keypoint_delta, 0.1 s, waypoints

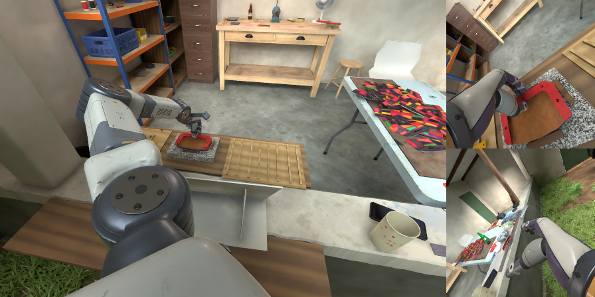R 540 336 -156, 30 30 91, 95 1 -32, 96, tips 15 -12 123, 21 106 124, 4 106 125, -13 107 122, -28 104 102. L -128 586 764, 1 100 -1, -22 0 -98, 16, tips 16 -30 124, 24 -61 125, 6 -61 125, -10 -43 56, -22 -42 50. Base. Head 62 41. Camera 648, 0 66 75, 100 0 0

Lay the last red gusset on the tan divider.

R500500500 L501504499501500516495500488t501491498i499504499m500504499r500500500l501502502 B500500500 E499500
